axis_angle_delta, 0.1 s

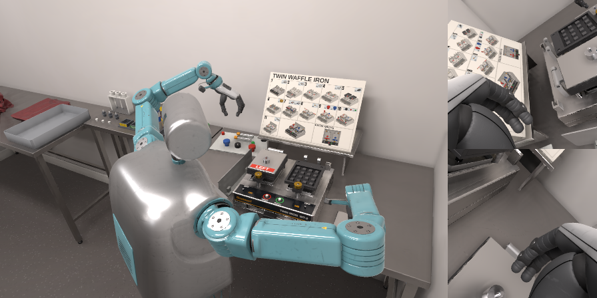R 559 -267 79, 0 0 -100, 89 46 0, 37, tips 15 21 125, 24 73 126, 6 72 125. L 489 338 292, 0 0 -100, -76 65 0, 36, tips 15 -21 124, 23 -72 125, 6 -72 125. Base. Camera -189 -718 909, 43 73 -54, 83 -55 -9

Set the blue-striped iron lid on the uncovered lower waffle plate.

right position: 0.0 0.1 -0.4; thumb: 0.1 0.0 0.0; index: 0.0 0.0 0.0; middle: 0.0 0.0 0.0
left position: 0.0 0.0 0.0; gripper: 3.5; thumb: 0.0 0.0 0.0; index: 0.0 -0.1 0.0; middle: 0.0 0.0 0.0
base: 0.0 0.0 0.0
